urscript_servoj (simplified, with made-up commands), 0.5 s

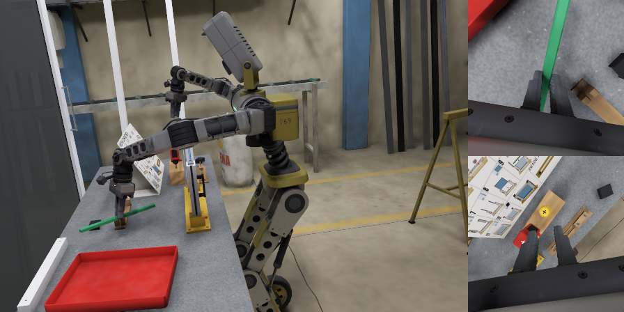R joints 93 84 -67 118 -91 107 72, 363 -403 1063, 20 -14 -97, -64 -77 -3, 24. L joints 92 26 -113 70 84 -66 -103, 587 199 844, 22 13 -97, 49 -87 0, 13. Torso joints 387. Base. Camera 307 1520 1436, -11 -95 -31, -99 14 -8
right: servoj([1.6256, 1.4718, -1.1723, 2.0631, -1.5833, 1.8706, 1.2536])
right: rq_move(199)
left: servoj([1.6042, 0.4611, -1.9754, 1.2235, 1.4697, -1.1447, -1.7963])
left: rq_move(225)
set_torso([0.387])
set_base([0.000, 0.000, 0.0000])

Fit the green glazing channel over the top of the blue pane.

right: servoj([1.6284, 1.4700, -1.1702, 2.0605, -1.5816, 1.8742, 1.2528])
left: servoj([1.6931, 0.4265, -1.9778, 1.2420, 1.5325, -1.3016, -1.4154])
left: rq_move(254)
set_torso([0.386])
set_base([0.000, 0.000, 0.0004])
